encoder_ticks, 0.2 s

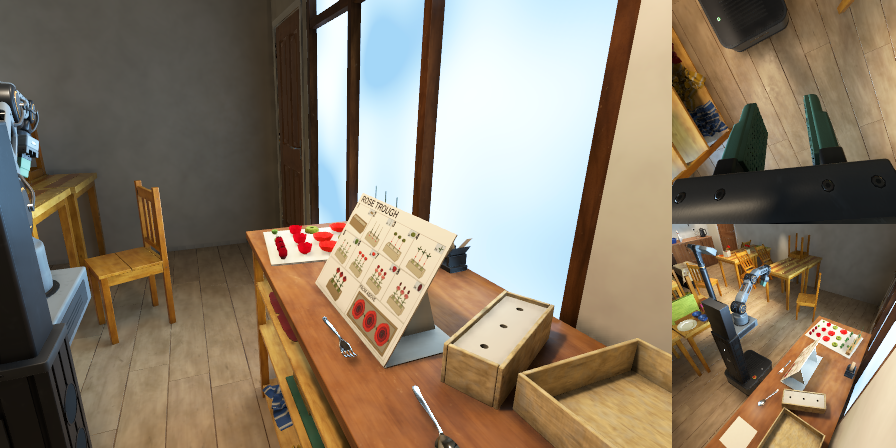R joints -9 48 50 10 105 25, 572 113 323, -41 11 -90, 26 96 0, 36. Torso joints 577. Base. Camera -798 -323 500, 89 -36 -28, -38 -93 0
1948,2596,2611,2167,3246,2331,36,577,0,0,2048

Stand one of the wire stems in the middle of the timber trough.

1948,2591,2619,2167,3243,2330,36,577,53,0,2048
